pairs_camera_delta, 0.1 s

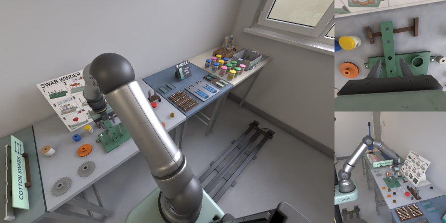R -341 71 776, 0 68 74, 79 -45 41, 52. Base. Camera 675, 0 -68 -73

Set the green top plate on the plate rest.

position x=+0 y=+9 z=+10 grip=-4
